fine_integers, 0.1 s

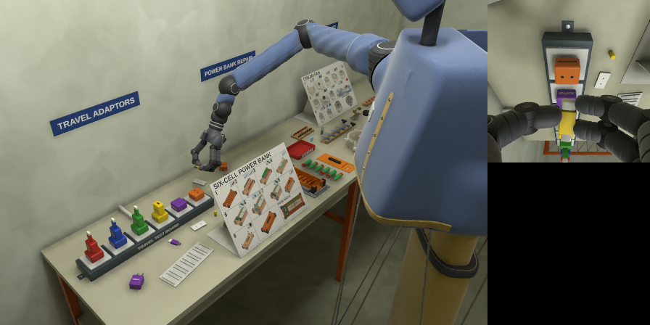R 740 -349 180, 32 42 -85, -75 66 3, 12, tips 0 -19 158, 15 16 159, -15 16 159. Base. Camera 441 1088 1134, 7 -84 -54, -100 -7 -1
74014,-34914,18031,-10756,23970,3522,1236,0,-1894,15762,1517,1572,15901,-1517,1610,15924,0,0,0

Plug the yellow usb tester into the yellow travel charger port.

76537,-32046,18366,-5371,24698,5979,0,0,-644,15121,1517,506,15395,-1517,532,15412,0,0,-4
